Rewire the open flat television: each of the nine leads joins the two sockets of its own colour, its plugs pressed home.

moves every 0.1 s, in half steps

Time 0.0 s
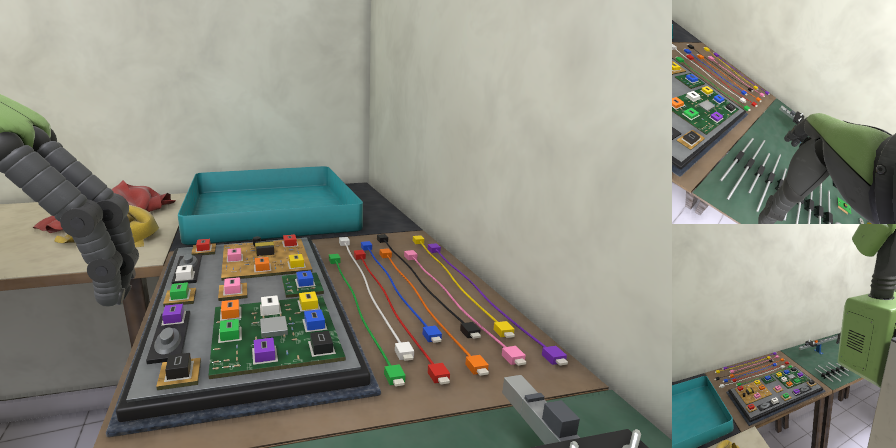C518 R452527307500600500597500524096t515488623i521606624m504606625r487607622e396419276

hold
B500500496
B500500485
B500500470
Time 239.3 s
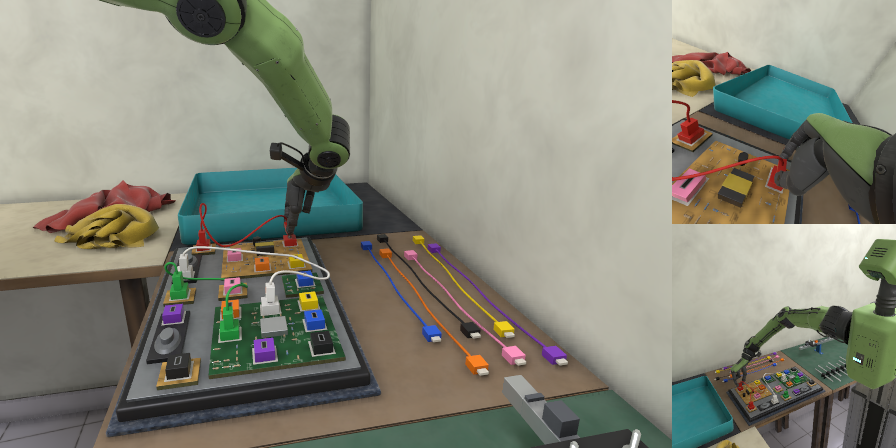C518 R475571459473596501483494598005t513533623i517561625m507545562r490543556e463478394

R499506496501480484500
R500506500503490492500
R504506503505506505500
R504506503499510506500
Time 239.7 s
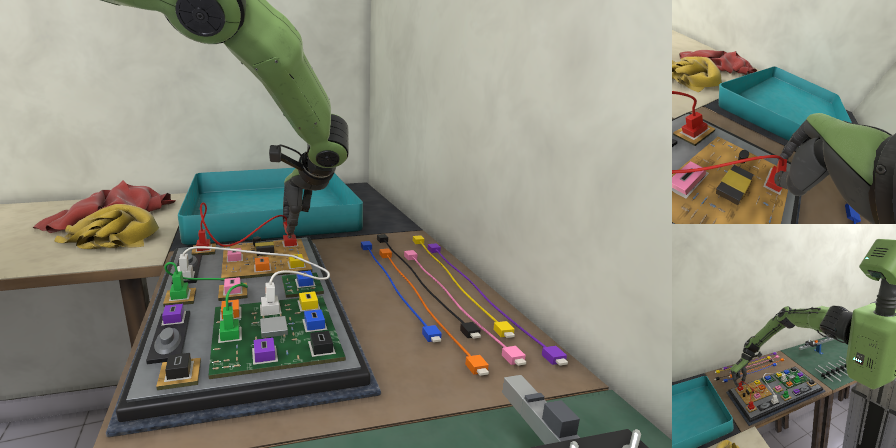C518 R475571459476597503480492598005t513533623i517561625m507545562r490543556e463477394

R500508500494508501500t507532486
R503510494495508503500
R508510489503506507500
R506512491504500503500
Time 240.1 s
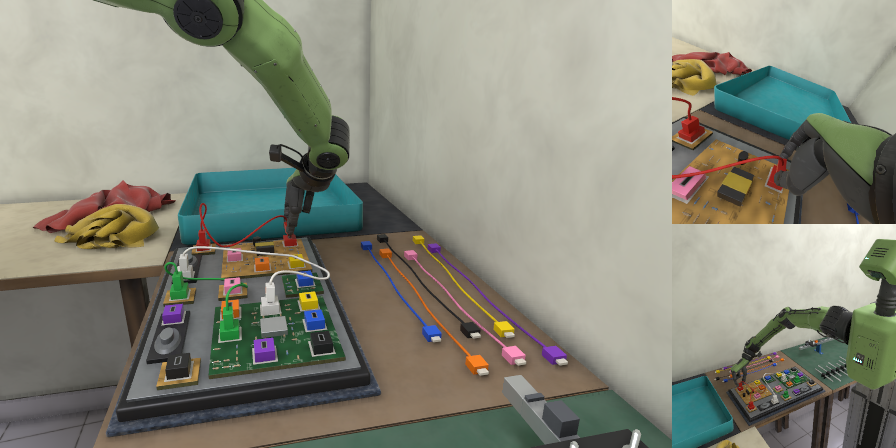C518 R475571458473596503484492598005t514534624i518561625m507545562r490543556e463478393

R501510496499496494500
R500510498
hold
hold
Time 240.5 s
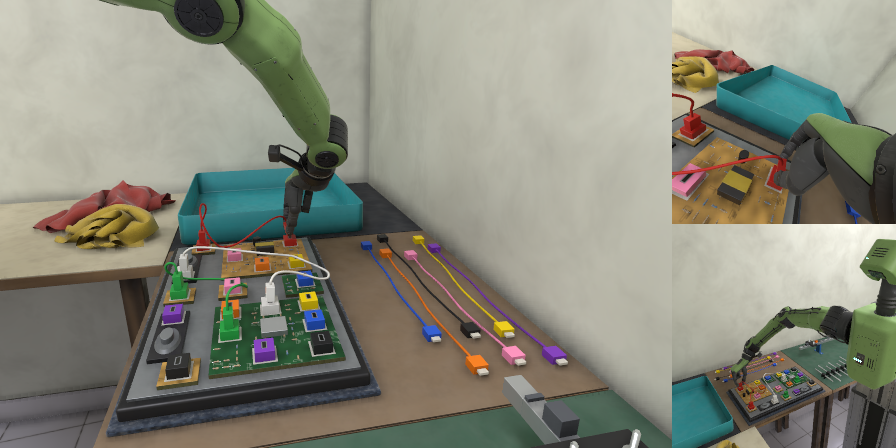C518 R475571458476597502481493598005t514533624i518561625m507545562r490543556e463478394

Rt507533484i504468484
hold
R505510493501508508500t507534484
R508510491499516516500
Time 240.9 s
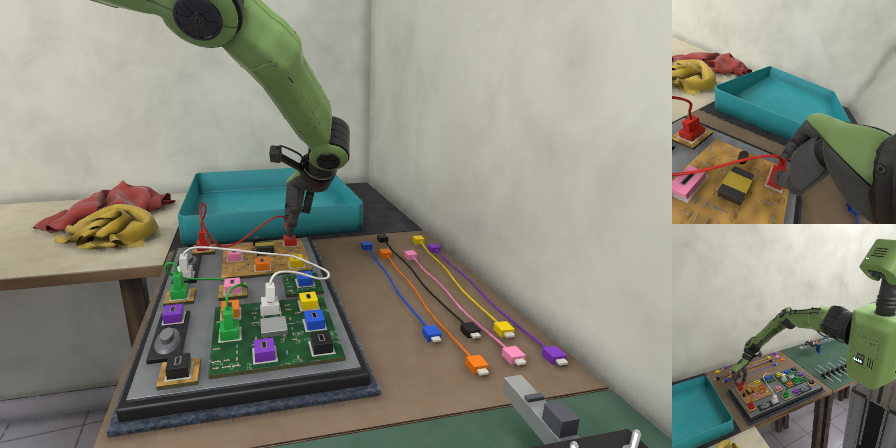C518 R475571458472596504485492599005t515533624i517561625m507545562r490543556e462479393

R504510499496516511500
R499508506493512503500
R499510504495512503500
R502512498501512508500
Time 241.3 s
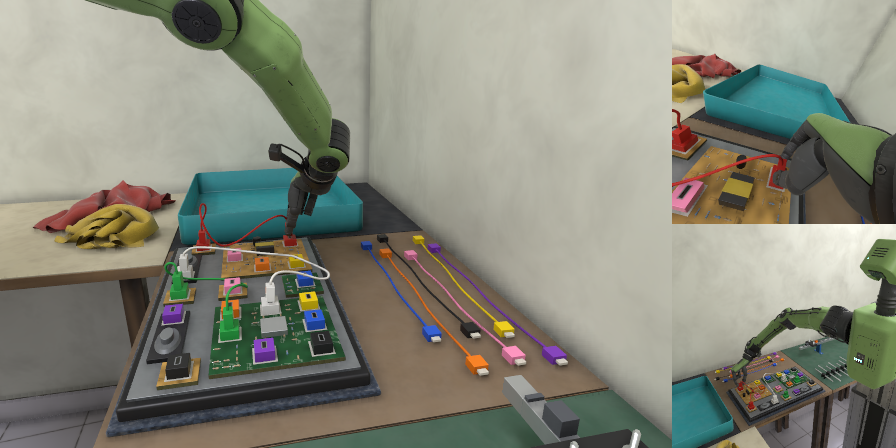C518 R475571458467594504495494600005t515533624i516561625m507545562r490543556e462479392

R503514494502500500500
R501514494500488488500
R501514494t504533484i506467483
R501516496498500498500
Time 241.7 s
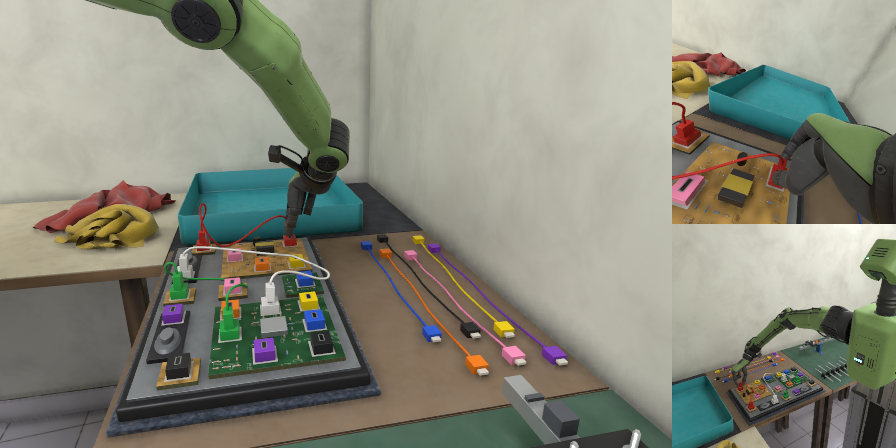C518 R475571458471596504490493599005t516533624i516561625m507545562r490543556e462479393

R503516496
hold
R503516496500502500500
hold
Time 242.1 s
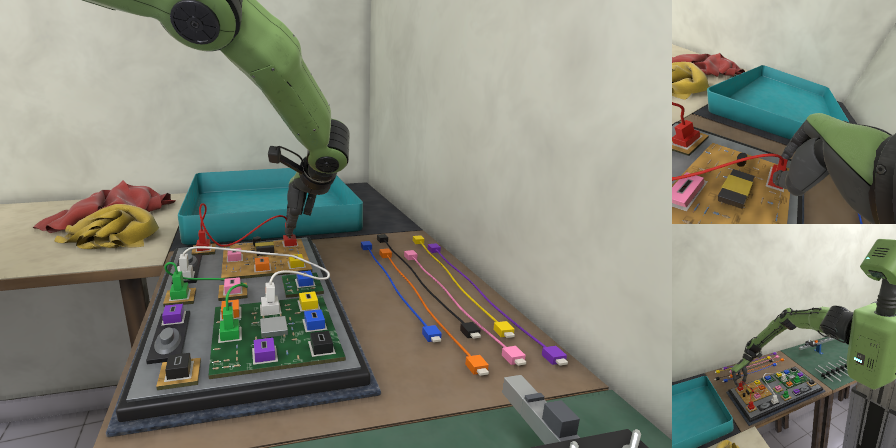C518 R475572458470595504490492599005t515533624i516561625m507545562r490543556e462480392

hold
Rt504535483i507466482
hold
R503512494497496495500t504536482i507465481
R501510494497490491500
R498512502495494491500
